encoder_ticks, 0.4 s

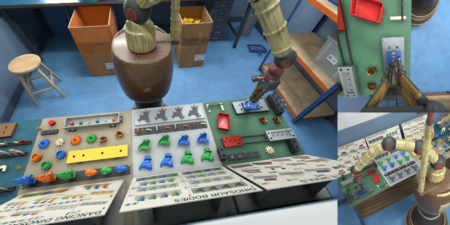R joints -60 42 26 69 0 43 -29, 368 596 81, -1 -2 -100, -100 1 1, 5. Torso joints 278. Base. Camera 879 27 800, -56 9 -83, 14 99 2
1360,2529,2342,2837,2045,2541,1718,5,278,0,0,2048

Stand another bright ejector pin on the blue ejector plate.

1359,2526,2343,2839,2043,2538,1720,15,278,0,0,2048
